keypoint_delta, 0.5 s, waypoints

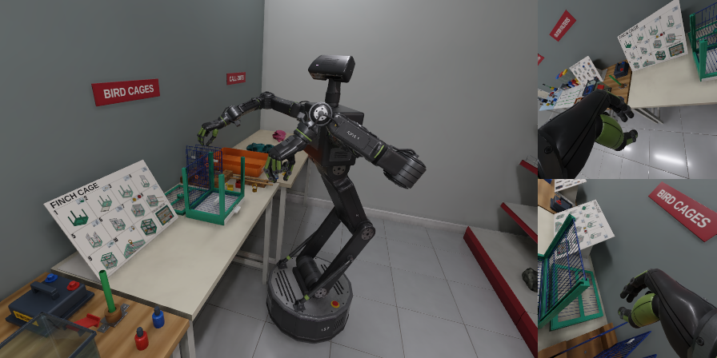R -315 421 1372, -37 93 -7, -77 -34 -53, 15, tips 15 32 124, 24 62 126, 6 62 125, -10 40 66, -21 39 59. L 50 336 769, 1 100 0, 97 -1 24, 23, tips 15 -28 124, 23 -65 126, 6 -66 125, -10 -40 66, -21 -38 59. Base. Camera 691, 2 41 91, 100 -5 0

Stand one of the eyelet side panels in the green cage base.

R481525646513499456540497435i500501500m500501500r500500500l500500500 L499500499505501502496501499t500500500m500499500r500500500l500500500 B500500500
